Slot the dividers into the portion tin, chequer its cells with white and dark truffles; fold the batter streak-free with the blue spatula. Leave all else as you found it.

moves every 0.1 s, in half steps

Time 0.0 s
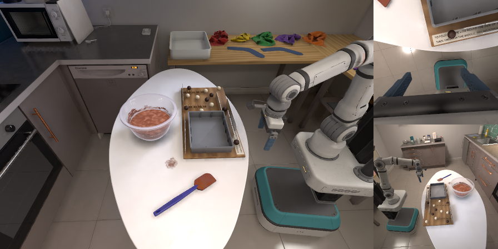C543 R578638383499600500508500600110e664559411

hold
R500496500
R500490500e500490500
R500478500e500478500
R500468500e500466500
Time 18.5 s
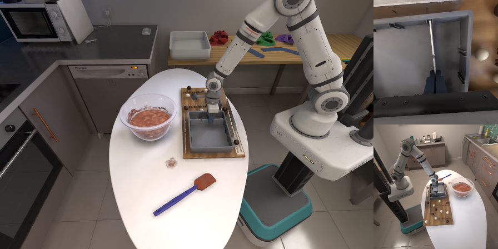C543 R529661432500600500495500600001e576523420

hold
hold
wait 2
R499500502500500500515
hold
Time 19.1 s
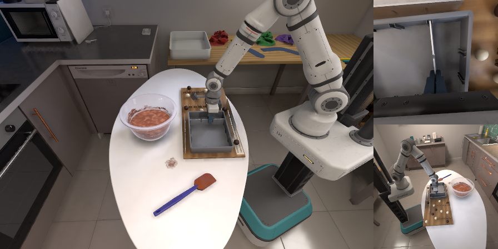C543 R529661432500600500495500600004e576523420

hold
R502500501
hold
R500486500
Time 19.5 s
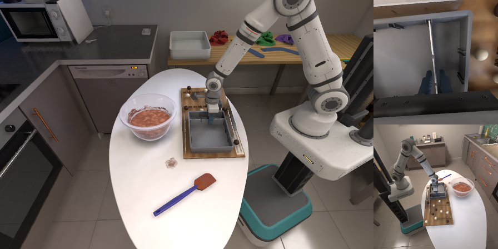C543 R529661432500600500495500600016e576523421

R500470500
R502444505
R507428514500496500500
R509440530500476500500
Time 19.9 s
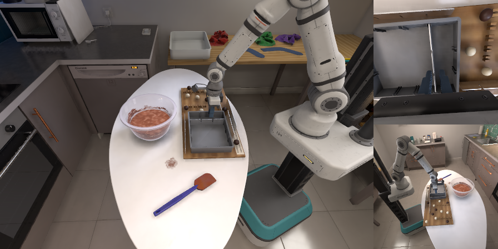C543 R530649434499600500493500600016e583518419

R514468543500454500500
R517490556501442498500
R519498561501438498500
R519500565500438500500
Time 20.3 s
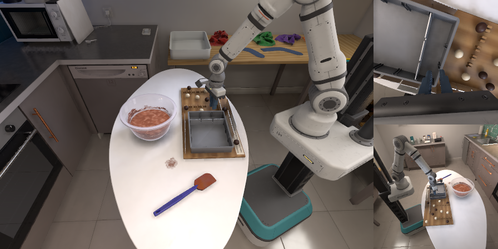C543 R534646445500600500453500588016e588516423

R521502566500438500500
R521502566500438500500
R522500564500438500500
R522500564500438500500
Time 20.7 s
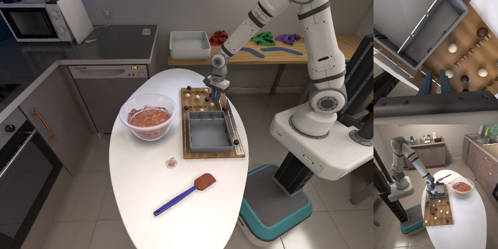C543 R538647459500600500420500560016e590516430

R521502566500438500500
R521502566500438500500
R520500564500438500500
R520500559501442498500
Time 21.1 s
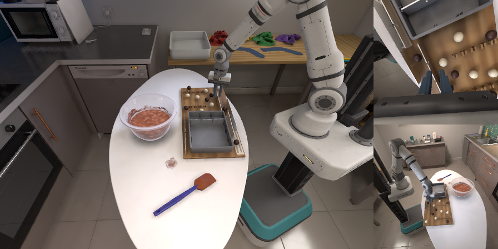C543 R542647472500600499402500521016e591518437

R516500553503448499500
R512502538500462500500
R508500526500476500500
hold
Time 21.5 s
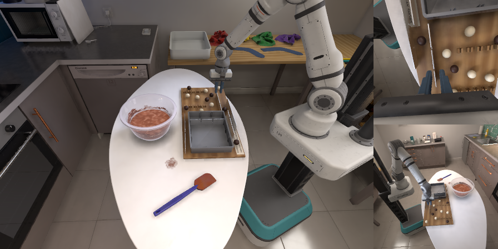C543 R544647479500600500400500496016e592519441

hold
R500500500
hold
hold
R502508496
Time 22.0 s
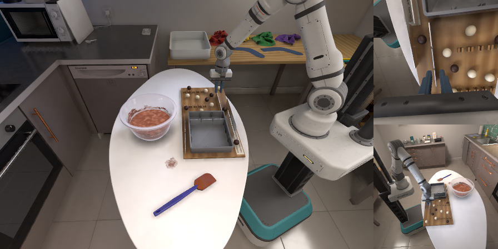C543 R544647480501600500400501497016e592519441

R505518493499498502500
R507534490
R506546492
R505552493
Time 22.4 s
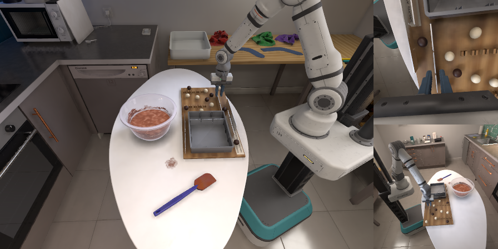C543 R546653478500600500400500496016e590521443

R503548497
R501536498
R500524500502500501484
R500512500
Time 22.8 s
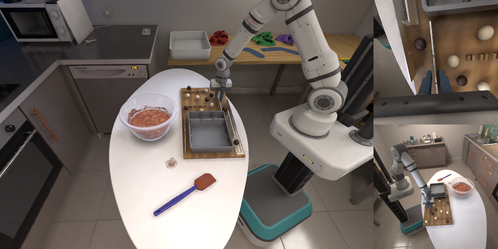C543 R546661478500600500400500496016e586525446

R500504500500500500500
hold
hold
hold
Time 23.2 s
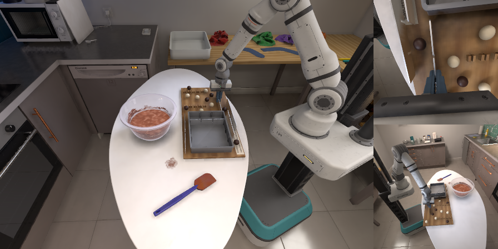C543 R546662478500600500400500496002e585525446

R500498500
R500486500
R500468500
R500438500
